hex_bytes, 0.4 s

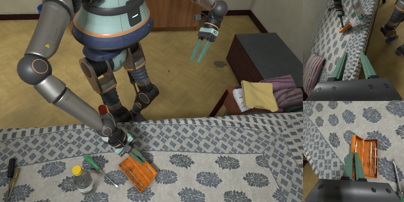R -17 818 361, 57 81 -17, -70 36 -62, 5. L 212 592 732, -38 72 -58, -42 43 80, 40. Camera 896, 2 77 64, 100 -3 0

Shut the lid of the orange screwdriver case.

83086A7C09C2809916EBE8008008008008008007F8
